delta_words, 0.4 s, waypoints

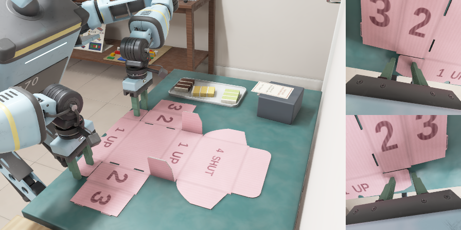R -265 569 656, 2 100 6, -41 6 -91, 44. L -137 570 942, -1 100 -5, -41 -5 -91, 43. Base. Camera 583, -3 54 84, 100 5 0

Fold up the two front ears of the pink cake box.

R right 4 away 8 tipaway 0 L left 4 down 5 near 9 tipaway 0 open 1 B500500500
